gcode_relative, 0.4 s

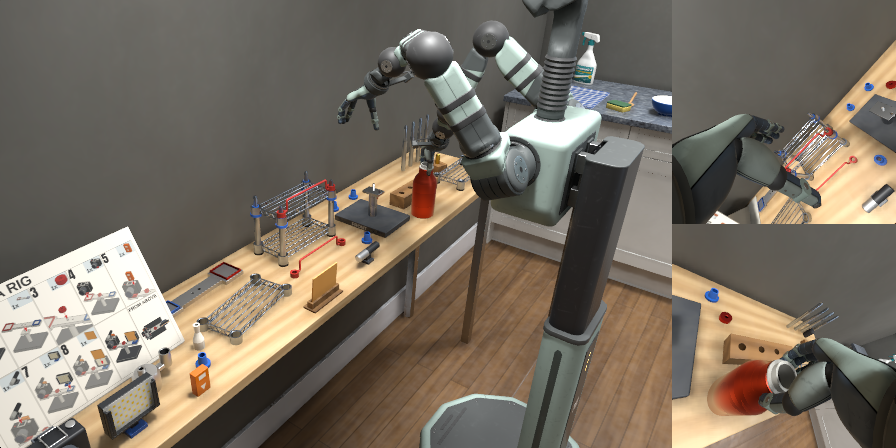R 474 -217 167, 1 0 -100, 69 -72 1, 43, tips 13 12 105, 18 68 105, 3 67 106, -10 59 102. L 505 117 405, 0 0 -100, -100 0 0, 81, tips 13 10 103, 18 -89 104, 3 -89 105, -11 -90 102. Base. Camera -337 1322 914, 53 -69 -49, -79 -61 1

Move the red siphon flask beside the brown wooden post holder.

T1 G91 G1 X1.6 Y0.2 Z31.1 A0.0 B0.1 C1.0 S53.4
T1 M100 (thumb) -0.1 -7.1 0.2
T1 M100 (index) 0.2 7.5 0.2
T1 M100 (middle) -0.1 8.1 0.2
T1 M100 (ring) 0.0 8.6 0.0
T2 G91 G1 X0.4 Y0.2 Z-0.2
